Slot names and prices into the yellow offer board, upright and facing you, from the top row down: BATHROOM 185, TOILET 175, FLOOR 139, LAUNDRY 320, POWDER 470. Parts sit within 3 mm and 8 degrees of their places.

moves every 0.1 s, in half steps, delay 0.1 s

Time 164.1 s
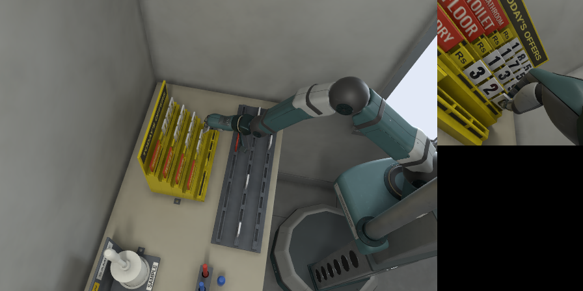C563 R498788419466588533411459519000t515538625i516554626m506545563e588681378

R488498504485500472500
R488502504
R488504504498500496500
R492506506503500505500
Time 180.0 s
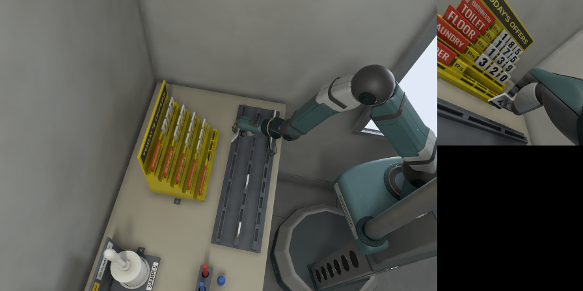C563 R524788410467592520417461540000t516539624i516555625m506545564e597669376

R437514436497490520500
R443514460498494517500
R448514480498496513500
R463510495498498508500
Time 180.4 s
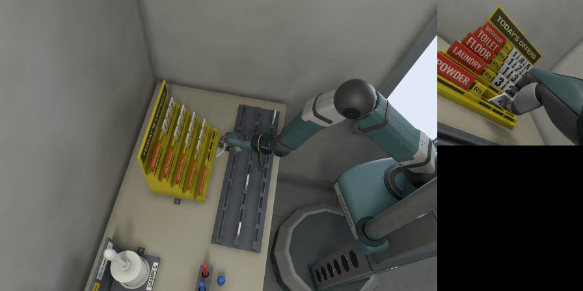C563 R511791397453587515420451534000t516539624i516555625m506545563e588677372

R477508499
R491506500
hold
R500502500
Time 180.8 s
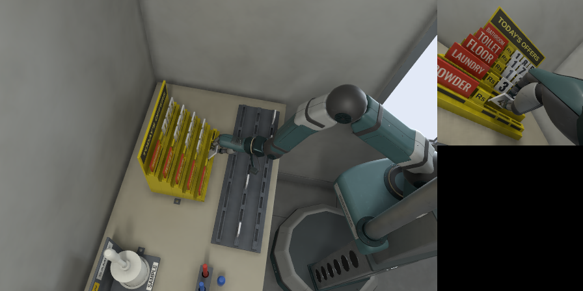C563 R505793396450585514422448534000t516539624i516555625m506545563e585681372

R500502500
hold
hold
hold
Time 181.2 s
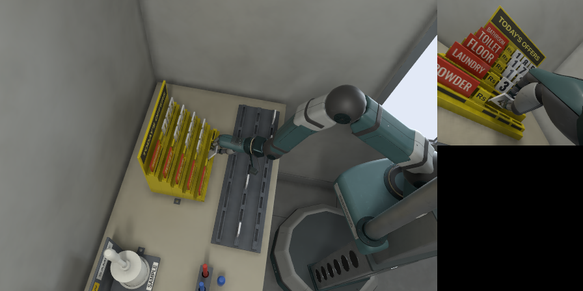C563 R505794396450585514422448534000t516539624i516555625m506545563e585681372

R501508502
R501516502501500497500t499508497m500500499
R499516503500500496500
R499512503
R501506506
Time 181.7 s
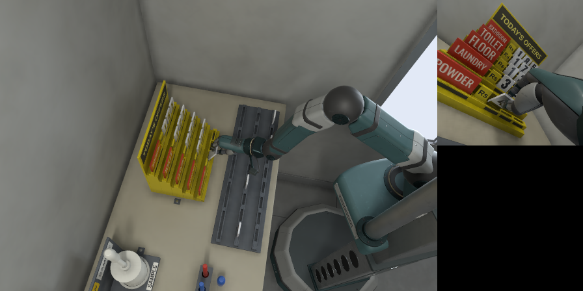C563 R505796397451586514421449534000t515539624i516555625m507545563e584683372

R500504509499502498500
R494500510494502485500
R489498508489500472500
R485496506487500464500
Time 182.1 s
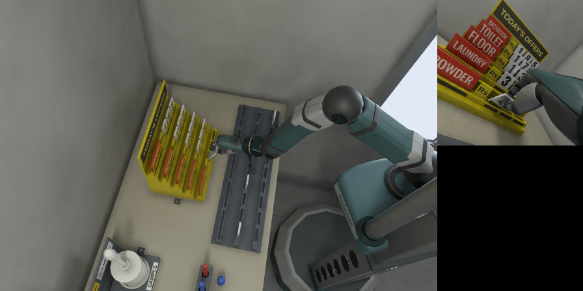C563 R505797398455588513419453536000t515539624i516555625m507545563e584683373

R486498503487500464500
R486500503
R488504502499500494500
R491506496503498505500
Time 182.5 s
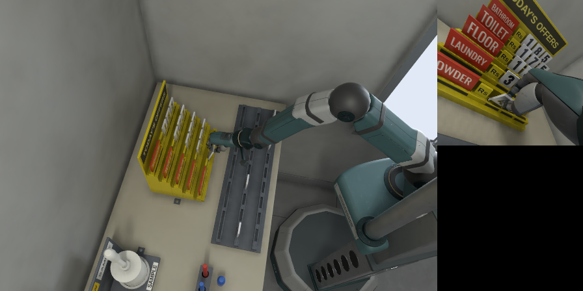C563 R502797399475597506411475538000t515539624i516555624m507545563e586679372

R493506490502498508500
R496504493501498506500
hold
R500500500501500502500
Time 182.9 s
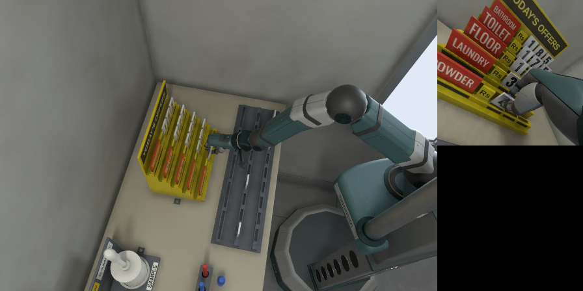C563 R501798398472596507412471537000t515539623i516556625m507545563e585681371

hold
hold
R499504498501500502500
R498506496502500504500
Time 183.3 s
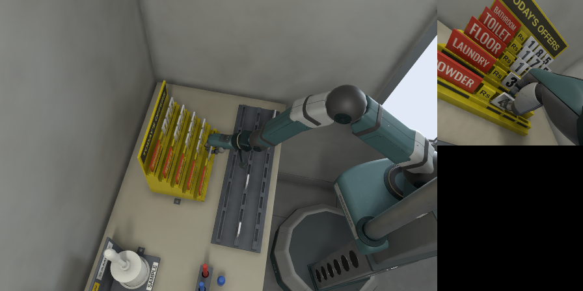C563 R500798398471595507412470537000t515539623i516556625m507545563e585681371

R496508497
R497508499t500506498i501494498
R499504498500500500500t500502499i500498499
R500500500t500499500i500501500
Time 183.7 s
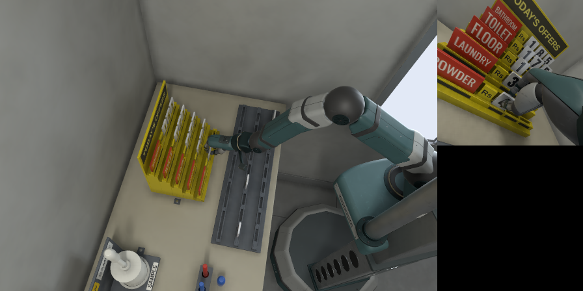C563 R500800397469595508412469536000t515539623i516556625m507545563e584682371

R500498500t500497500i500503500
R500496500t500495500i499505500
R500496500t500492500i499507500m500499505
R500494500t500493501i499504501m500499504
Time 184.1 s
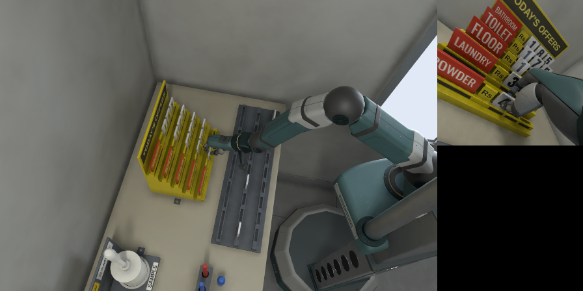C563 R500799397470595507412469536001t515536623i516559625m507545563e584682371

R500484500m500499507
R504472498i500501500m500501504
R518460486501498497500m500501504
R537454471501496493500m500500502
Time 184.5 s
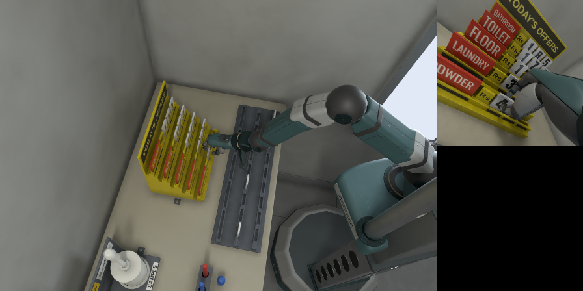C563 R500796397470595507412469536010t515529624i515564626m507544569e586680371

R559468453501492488500m499500502
R578488438500488484500m499500502
R585500430501486481500m500500502
R586502427500486479500
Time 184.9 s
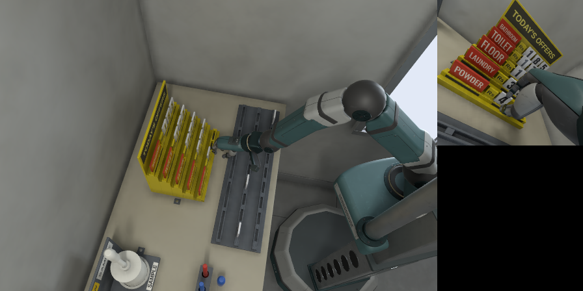C563 R511790389476597507408475531011t515529624i515565625m506544572e592670366

R580506433500486482500
R570508440500488484500m500499501
R556514452501488488500
R543518461500492491500
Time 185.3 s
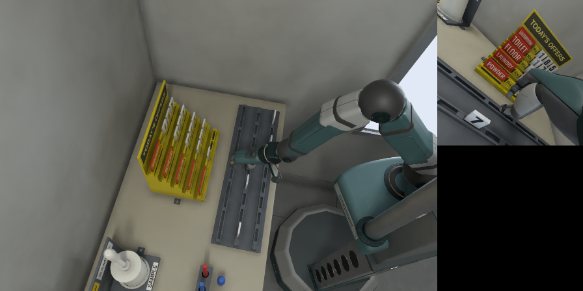C563 R528791375487599505403486522010t515529624i515565625m506544573e598662361

R529516473499494494500
R518510483
hold
R503502496
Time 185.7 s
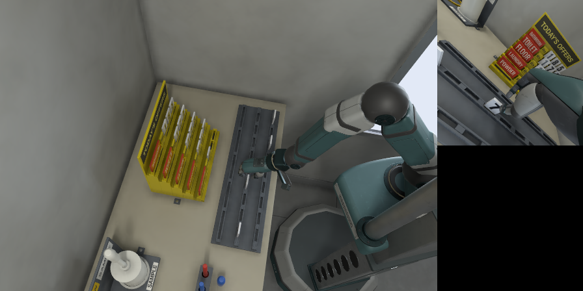C563 R535794370491599505402490518010t515529624i515565625m506543574e598662359

hold
hold
R498508501
R498520501t500505500i500496500
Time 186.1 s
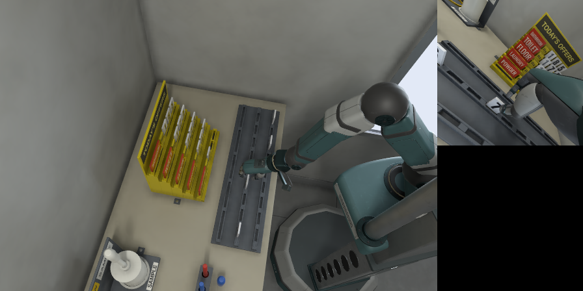C563 R535794369491600505402491518010t515529624i515565625m506543574e598662359

R501530502
R503534501t500505500i500496500
R502528499t500505500i500496500
R500518500t500504500i500496500
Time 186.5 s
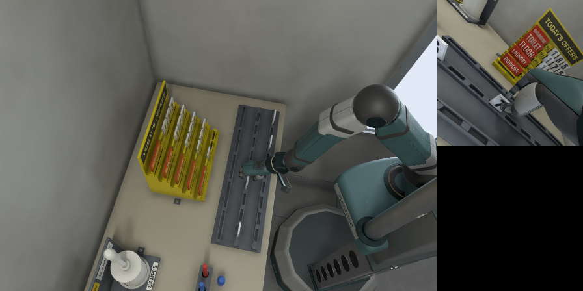C563 R535800369491600505402491518004t515534624i515561625m506543574e594666360

R500508500t500504500i500495500
Rt500505500i500495500
Ri500495500
R500500500t501503499i501497499
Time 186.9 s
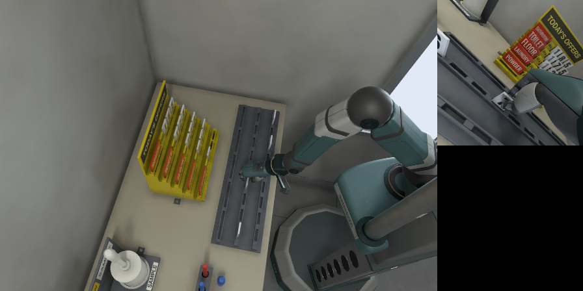C563 R535802369491600505402491518000t515538625i516557626m506543574e592668360

Rt501506497i501493497m500500498
R500498500t501510496i502490496m500500497
R500486500m500500497
R500472500t501510497m500500497
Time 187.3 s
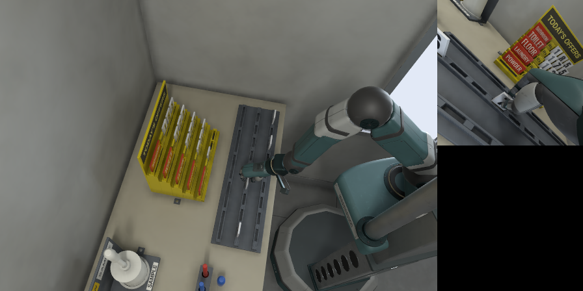C563 R535802369491600505402491518000t515539624i516555625m506543572e592668360

R500450500m500500497
R498434505i501490496m500500497
R488430524504502507500
R474440550507506517500m500500497
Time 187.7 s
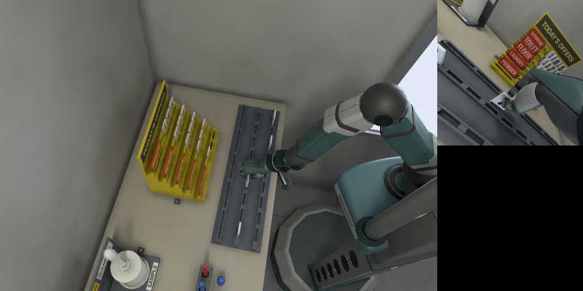C563 R535793369491599505402491518000t515539624i516555625m506544568e599661359

R459470576511510526500
R450502593514512531500
R447522601518512534500m500500497
R447524601518512534500
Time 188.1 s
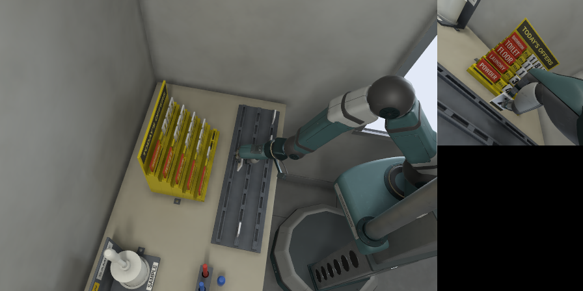C563 R527786383476596513406474522000t515539624i516555625m507544566e600661363

R449524591516510530500
R450522576516508526500m500501499
R450520556513504520500
R454518533509502513500
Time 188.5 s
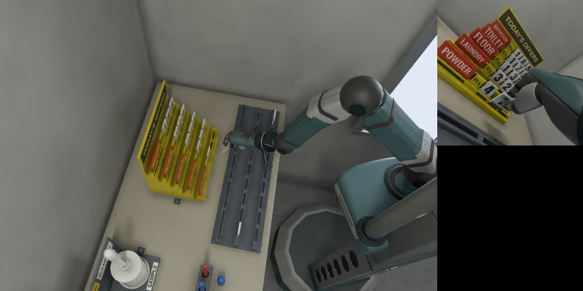C563 R515790402459588525415453525000t515539624i516555625m507544563e591674373

R466514518506500508500
R478508510
R490506503
R497504499501500502500
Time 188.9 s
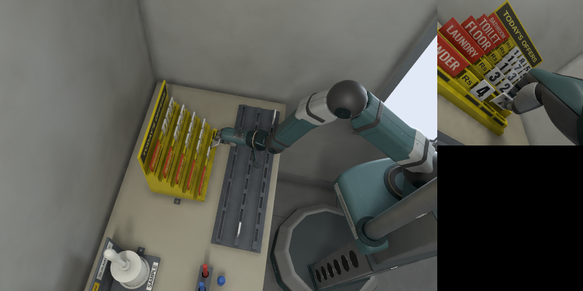C563 R508793407453583530419447522000t515539624i516555625m507545563e586682375

hold
R500502500
hold
hold
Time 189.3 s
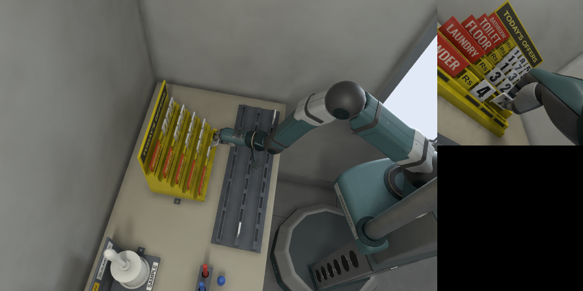C563 R507793407453583530419446522000t515539624i516555625m507545563e586682376

hold
R500508500499500498500
R500516500501500497500
R500516500
R499512498
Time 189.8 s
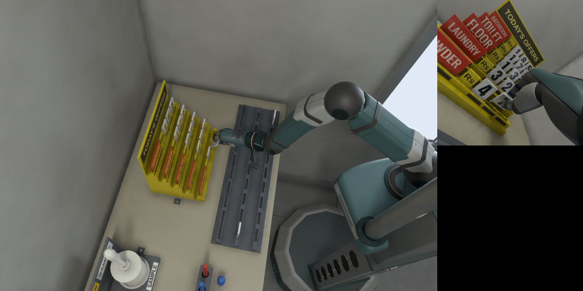C563 R507795407454583530418447522000t515539624i516555625m507545563e585684376

R499508494500498500500
R497504490499498498500
R494500494496498488500
R490498498490500478500
